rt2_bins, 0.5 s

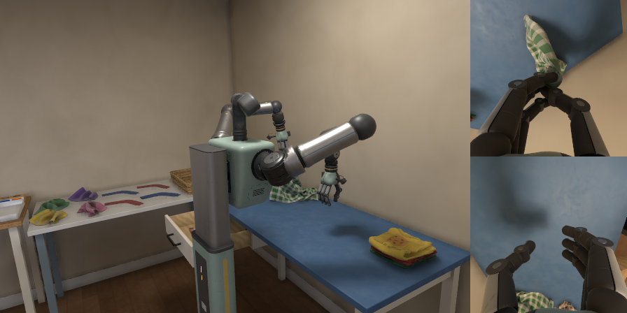R 462 -152 1022, 0 0 -100, -100 6 0, 44, tips 0 -31 145, 23 30 147, 0 30 146, -23 30 147. L 612 363 1167, 23 0 -97, 69 70 17, 0, tips 0 -4 139, 23 5 141, 0 -14 149, -23 6 141. Base. Camera -647 -1148 1559, 49 84 -21, 86 -51 -5

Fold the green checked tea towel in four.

0 128 128 128 128 128 128 166 128 128 128 128 128 128 128 128 128 128 128 128 117 91 176 148 118 67 255 128 128 128 128 128 128 128 129 128 128 128 128 128 128 128
